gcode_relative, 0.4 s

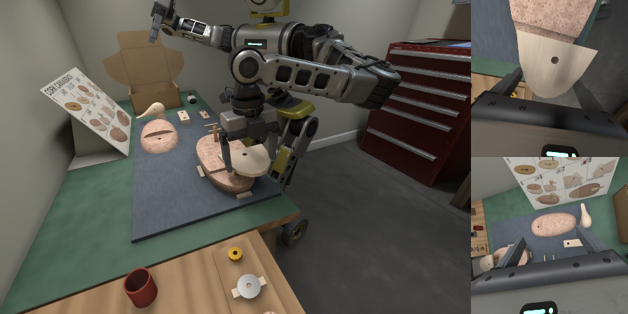R 405 -222 1162, 51 0 -86, -26 -95 -16, 99. L 458 335 918, -2 3 -100, -94 33 2, 101. Base. Camera 746 643 1197, -52 -66 -54, -76 65 -6

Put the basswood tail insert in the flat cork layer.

T2 G91 G1 X15.8 Y-16.2 Z-16.9 A0.0 B0.0 C0.0 S98.7
